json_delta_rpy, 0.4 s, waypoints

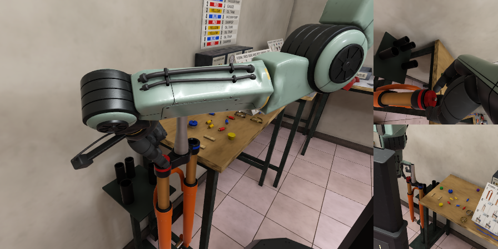R 521 206 307, -34 -36 -86, 73 -68 0, 20, tips 17 29 149, 20 84 150, 8 54 76, -14 52 68. Base. Camera 300 551 622, 35 -80 -48, -91 -42 3

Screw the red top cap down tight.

{"arm": {"position": {"x": -2.7, "y": 1.0, "z": -2.0}, "rotation": {"roll": 0.1, "pitch": 0.2, "yaw": 38.8}, "grip": 0.20, "thumb": {"thumb_x": 0.1, "thumb_y": -2.2, "thumb_z": -0.5}, "index": {"index_x": 0.0, "index_y": 2.0, "index_z": 0.0}, "middle": {"middle_x": 0.0, "middle_y": -1.0, "middle_z": 4.0}, "ring": {"ring_x": 0.0, "ring_y": -2.0, "ring_z": 3.0}}}
